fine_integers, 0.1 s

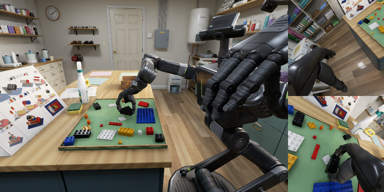R 526 -22 64, 1 0 -100, 87 -49 1, 57, tips 15 10 125, 24 82 125, 7 82 125, -10 43 56, -22 42 51. L 327 449 296, 0 0 -100, -100 0 0, 96, tips 15 12 123, 21 -106 124, 4 -106 125, -13 -107 122, -28 -104 102. Base. Camera 513 646 392, -11 -93 -35, -99 11 1
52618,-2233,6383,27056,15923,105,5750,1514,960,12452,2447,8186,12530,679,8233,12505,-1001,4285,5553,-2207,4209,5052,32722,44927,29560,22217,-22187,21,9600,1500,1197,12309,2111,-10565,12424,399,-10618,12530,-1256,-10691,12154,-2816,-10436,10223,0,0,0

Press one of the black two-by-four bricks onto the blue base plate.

47245,-834,6161,25210,18812,-52,4278,1849,4303,11757,2275,6363,12250,616,6592,12119,-1014,4311,5547,-2138,4122,5097,32676,44950,29575,22232,-22201,18,9600,1500,1197,12309,2112,-10565,12424,399,-10618,12530,-1257,-10691,12154,-2817,-10435,10223,6,-14,0
